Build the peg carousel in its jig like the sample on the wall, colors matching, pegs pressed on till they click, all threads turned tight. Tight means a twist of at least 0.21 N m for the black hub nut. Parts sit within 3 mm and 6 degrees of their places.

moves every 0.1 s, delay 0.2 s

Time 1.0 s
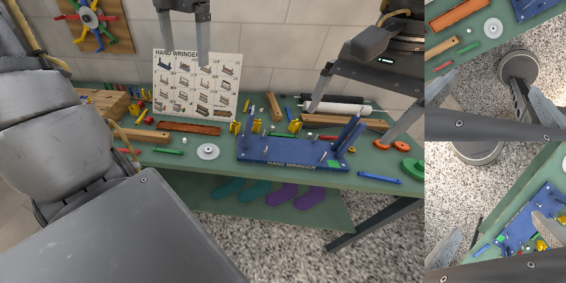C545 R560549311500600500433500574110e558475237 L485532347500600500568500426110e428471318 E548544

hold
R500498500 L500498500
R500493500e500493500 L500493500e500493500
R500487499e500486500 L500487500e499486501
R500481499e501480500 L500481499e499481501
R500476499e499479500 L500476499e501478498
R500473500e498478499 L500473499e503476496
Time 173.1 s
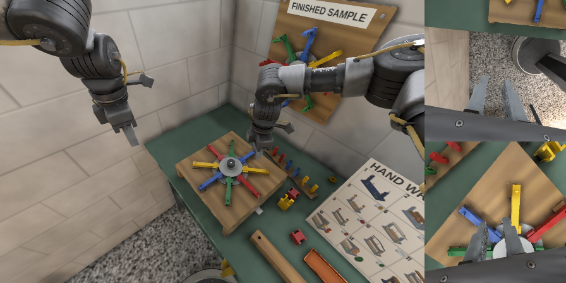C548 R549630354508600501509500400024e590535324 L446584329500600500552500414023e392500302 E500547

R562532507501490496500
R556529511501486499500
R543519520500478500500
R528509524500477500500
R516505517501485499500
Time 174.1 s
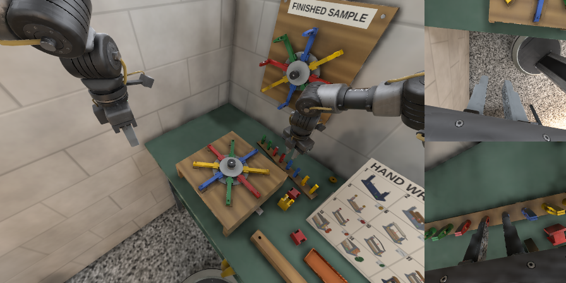C548 R584645365512599506546500411024e607544319 L446584329500600500552500414023e392500301 E500547

hold
hold
R499500500
R499500500
hold
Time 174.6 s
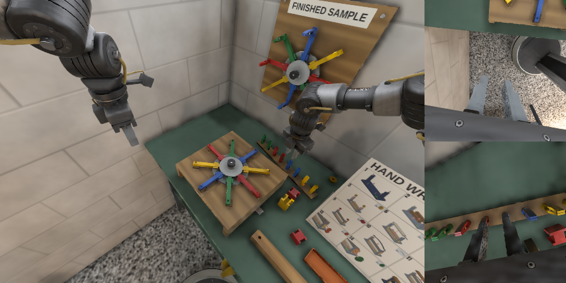C548 R584645365513599507546500411024e607544319 L446584329500600500552500414023e392499301 E500547

hold
R495500505
R491501509
R489504511
R490509510
R494517507
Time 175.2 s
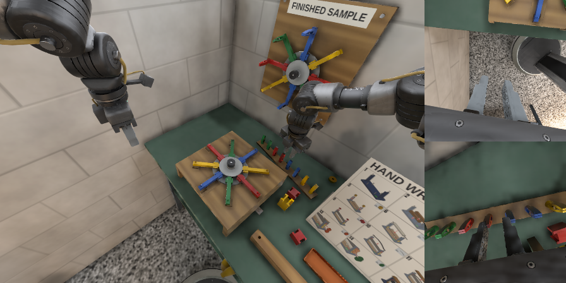C548 R581645367513599506546500411024e602545321 L446584329500600500552500414023e392499302 E500547

R498524503
R501524500
R501520500
R500513500
R499507499
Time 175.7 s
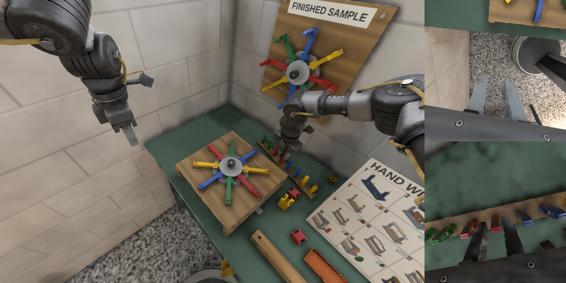C548 R579655370513599506546500411024e598553323 L446584329500600500552500414023e392499301 E500547

hold
hold
hold
hold
hold
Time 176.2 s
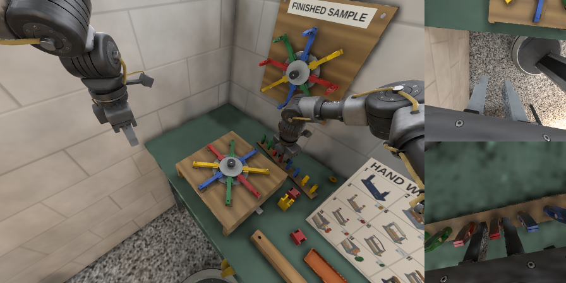C548 R579658370513599507546500411024e598555323 L446584329500600500552500414023e392499302 E500547

hold
R501500500
R502500500
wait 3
R499499500500500500476
hold
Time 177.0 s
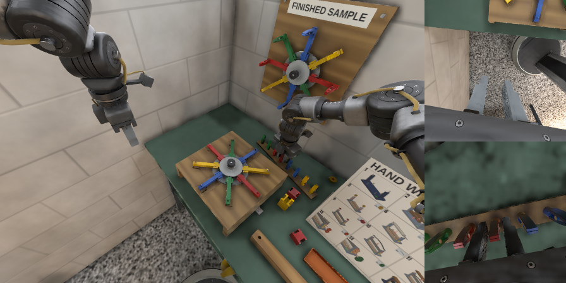C548 R580658370513599507546500411024e599555323 L446584329500600500552500414023e392499301 E500547

R500500500
hold
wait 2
R500496499
R501489498500501500500
R501476493500506500500
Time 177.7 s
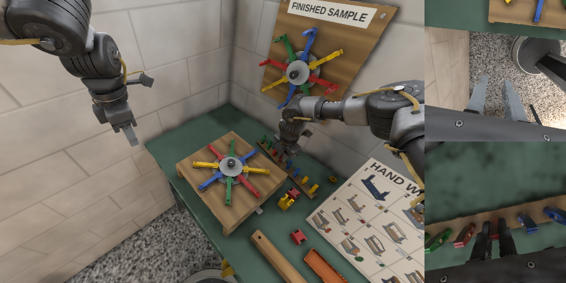C548 R580658370513599506546500411011e599554323 L446584329500600500552500414023e392499302 E500547

R501461484500513500500
R494451475500519500500e515468492
R482448471499522500500e507466494
R470454467499526500500e494463498
R462466463499529500500e484464501
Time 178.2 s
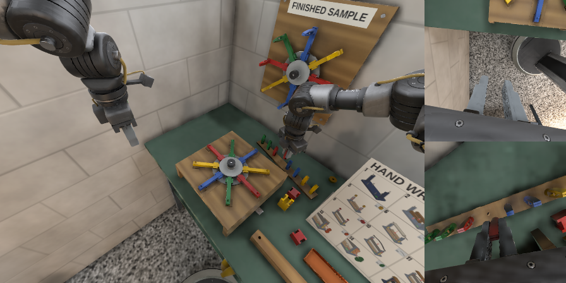C548 R578640362513599505526501404011e605541319 L446584329500600500552500414023e392500302 E500547

R457479458499532500500e480472503
R457491455499535500500e477482505
R458498453499537501500e479493506
R459500451499538501500e482502507
R461500453499537501500e480499506
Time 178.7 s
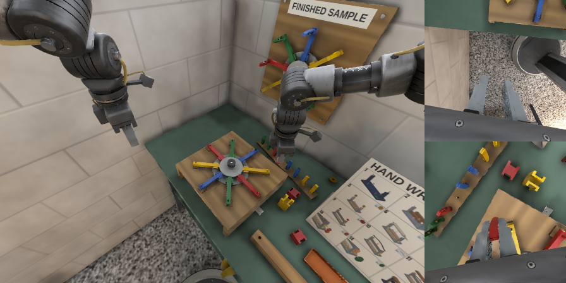C548 R558627341514599497469501405011e596529321 L446584329500600500552500414023e393500302 E500547

R465501457499534500500e478497506
R472502465499526500500e483499505
R482503477499517501500
R491505488499509501500
R497508496
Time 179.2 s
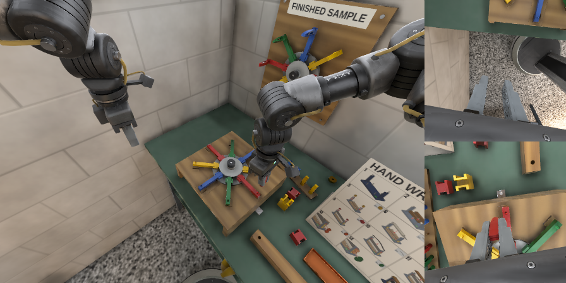C548 R540628320509599490423501437011e587529324 L446585329500600500552500414023e393500302 E500547

R499508500
R500505500
R499502499
R500501499
hold
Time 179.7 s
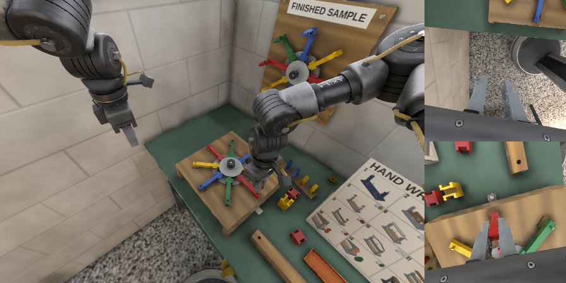C548 R538631318508599489419500441011e586532324 L446585329500600500552500414023e392500302 E500547

hold
hold
R500501501
R500502501
R500503500
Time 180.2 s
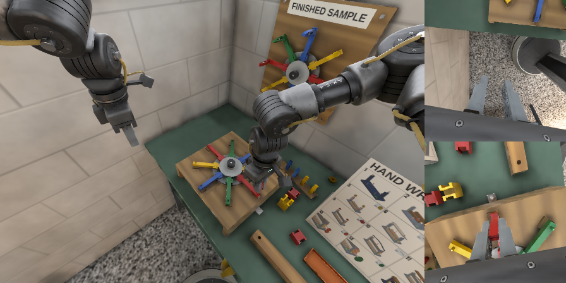C548 R539631318508599489419500441011e586532325 L446585329500600500552500414023e392500302 E500547

R501505500
R501506500
R500506500
R500505500
R500506500
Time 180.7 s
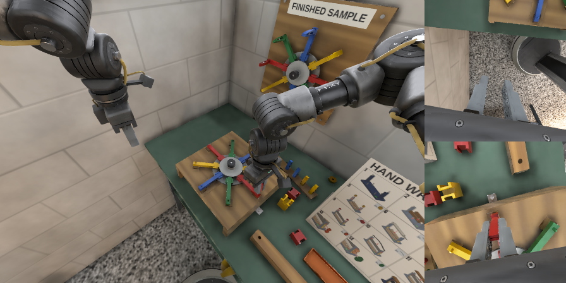C548 R539633318508599489419500441011e586534325 L446585329500600500552500414023e392500302 E500547

R500508500
R500509500
R500511500
R500511500
R500512500
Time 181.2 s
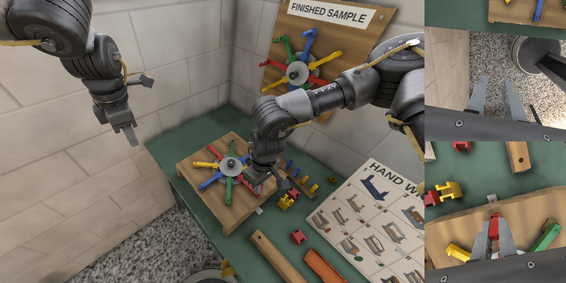C548 R539635318508599489419500441011e585536326 L446585329500600500552500414023e392500302 E500547

R500514500
hold
R500501501
hold
hold
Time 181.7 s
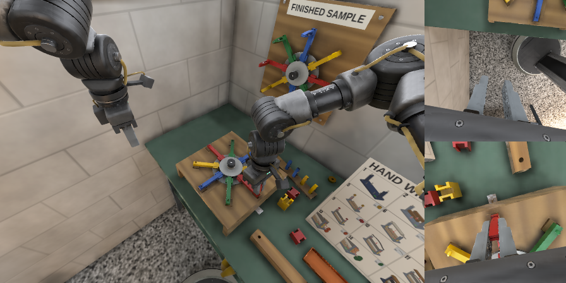C547 R539635319509599489419500441011e585536326 L446585329500600500552500414023e392500303 E500547

hold
hold
hold
R499501500500499500513
hold
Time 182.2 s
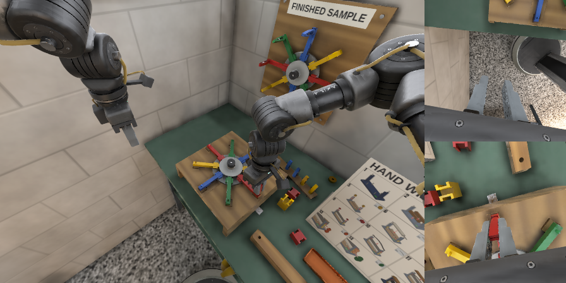C548 R539635318508599489419500441011e585536326 L446584329500600500552500414023e392500302 E500547

hold
hold
hold
hold
R501496500
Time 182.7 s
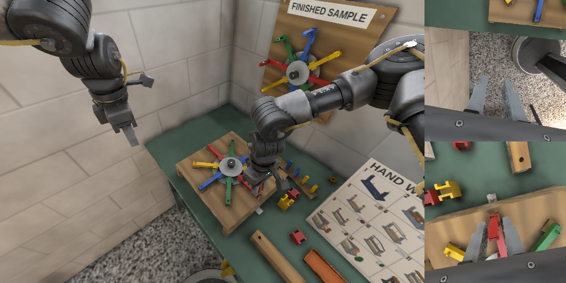C548 R539635318509599489420500440024e585536325 L446585329500600500552500414023e392500302 E500547

R501490500
R500481500
R499471499
R502470501500499500500
R507479503500496500500
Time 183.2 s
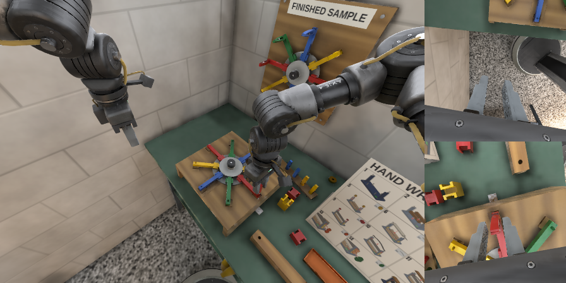C548 R539629318508599489420500440024e586533325 L446585329500600500552500414023e392500301 E500547

R515488509500488500500
R527496517500479500500e517490492
R538500524500471500500
R546500528500465501500
R549505530501462503500
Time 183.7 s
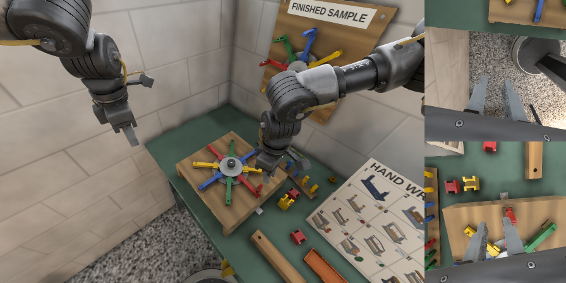C548 R550621325511599492441500420024e595523320 L446584329500600500552500414023e392500302 E500547

R549513531502460506500
R547523531502461507500e541515483
R545532529501463507500e537525485
R541537527501465506500e529533489
R538539524500468504500e522536492
